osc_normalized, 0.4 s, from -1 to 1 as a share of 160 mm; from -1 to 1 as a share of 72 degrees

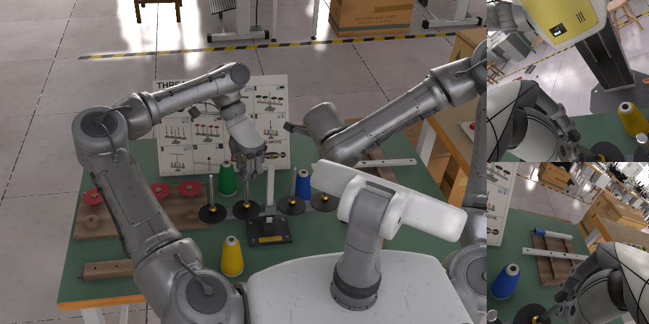R 554 -112 224, 1 1 -100, 76 -64 0, 0, tips 18 45 134, 27 59 136, 6 55 134, -11 47 60. L 557 99 225, 0 -1 -100, 85 53 -1, 0, tips 17 -43 134, 25 -58 135, 6 -56 134, -11 -47 60. Base. Camera -358 210 1028, 76 -9 -64, -12 -99 -1

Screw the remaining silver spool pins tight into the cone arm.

[0.005, 0.003, 0.004, 0.001, -0.006, -0.276, 1.00, 0.000, 0.000, 0.000, 0.000, 0.000, 0.000, 0.000, 0.000, 0.000, 0.000, 0.000, 0.000, 0.004, -0.008, -0.001, -0.002, 0.000, -0.273, 0.99, 0.000, 0.000, 0.000, 0.000, 0.000, 0.000, 0.000, 0.000, 0.000, 0.000, 0.000, 0.000, 0.000, 0.000, 0.000]
